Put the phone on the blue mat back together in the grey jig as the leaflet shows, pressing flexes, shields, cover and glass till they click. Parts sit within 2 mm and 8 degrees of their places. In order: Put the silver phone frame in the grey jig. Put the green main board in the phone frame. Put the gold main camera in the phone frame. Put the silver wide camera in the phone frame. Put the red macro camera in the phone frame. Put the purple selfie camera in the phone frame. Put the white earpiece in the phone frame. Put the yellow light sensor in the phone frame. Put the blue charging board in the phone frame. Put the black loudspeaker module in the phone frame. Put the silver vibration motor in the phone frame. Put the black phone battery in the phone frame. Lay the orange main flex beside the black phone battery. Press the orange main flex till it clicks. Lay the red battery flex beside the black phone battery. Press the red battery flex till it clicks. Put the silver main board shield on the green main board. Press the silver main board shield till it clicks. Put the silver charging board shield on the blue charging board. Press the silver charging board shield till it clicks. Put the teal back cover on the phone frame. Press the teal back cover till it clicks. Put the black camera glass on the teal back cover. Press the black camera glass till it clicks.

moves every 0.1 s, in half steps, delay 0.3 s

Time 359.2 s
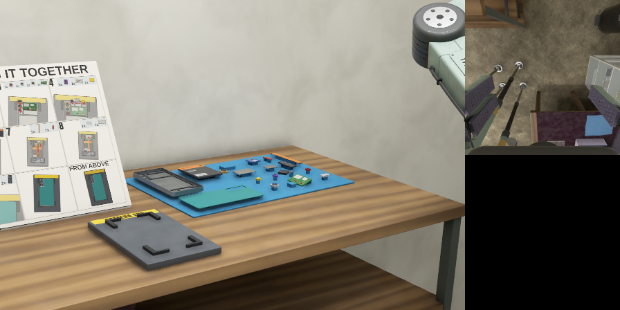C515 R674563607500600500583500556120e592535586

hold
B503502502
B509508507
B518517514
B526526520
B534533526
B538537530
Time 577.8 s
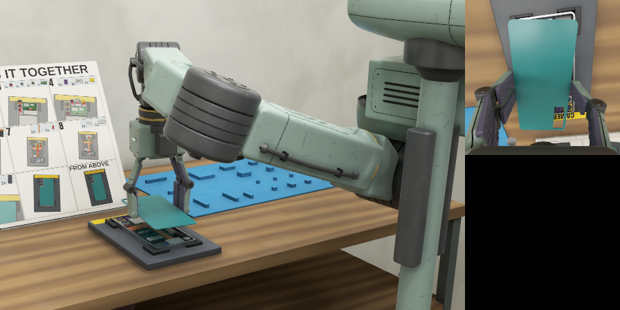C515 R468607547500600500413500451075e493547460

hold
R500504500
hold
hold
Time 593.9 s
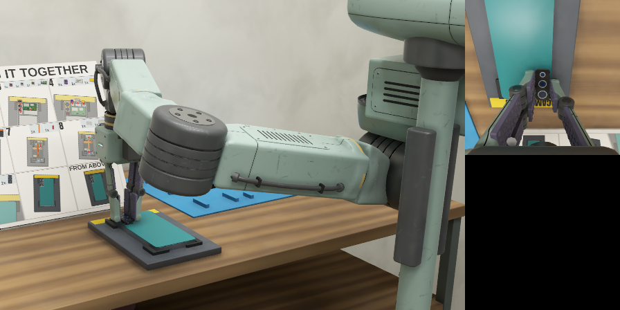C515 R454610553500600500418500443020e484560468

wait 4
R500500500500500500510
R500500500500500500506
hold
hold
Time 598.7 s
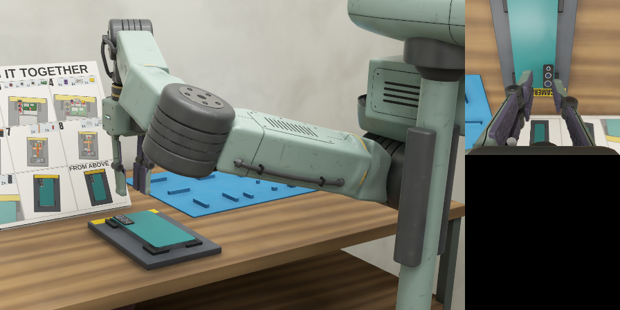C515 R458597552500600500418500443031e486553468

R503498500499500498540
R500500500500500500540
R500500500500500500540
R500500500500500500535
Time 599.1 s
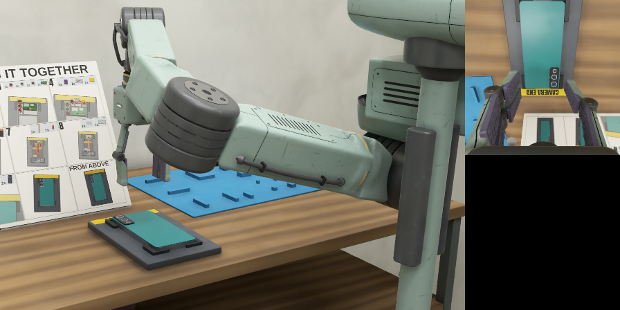C515 R462593552500600500418500443067e487552467

hold
hold
hold
hold
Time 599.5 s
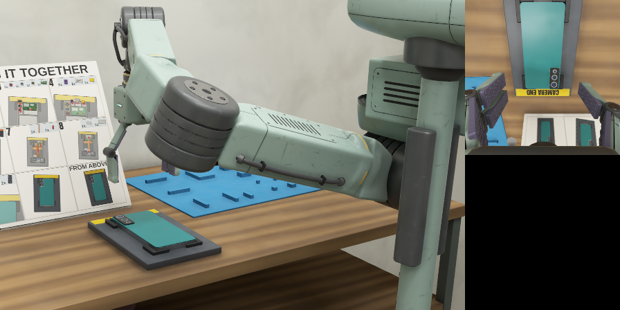C515 R462593552500600500418500443102e487552468

hold
hold
hold
hold
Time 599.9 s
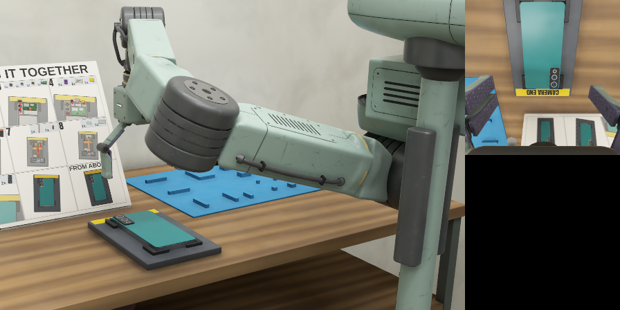C515 R462593552500600500418500443120e487552468

hold
hold
hold
hold
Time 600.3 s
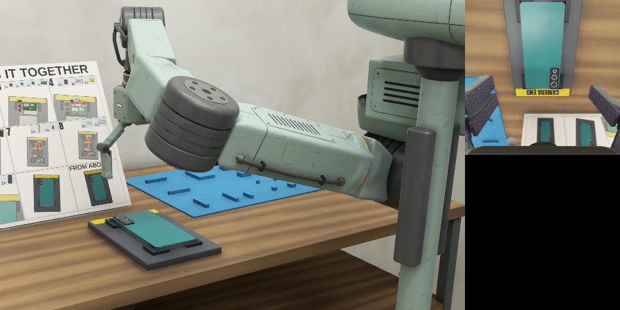C515 R462593552500600500418500443120e487552468

hold
hold
hold
hold
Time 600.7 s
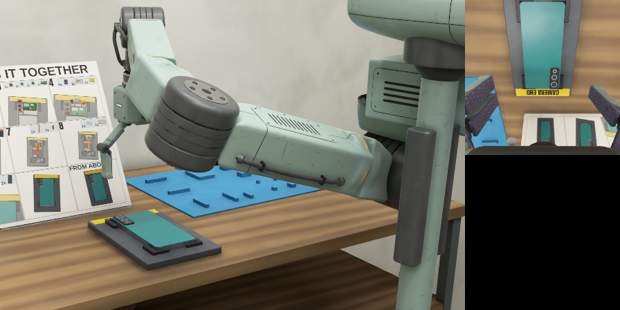C515 R462593552500600500418500443120e487552468

done
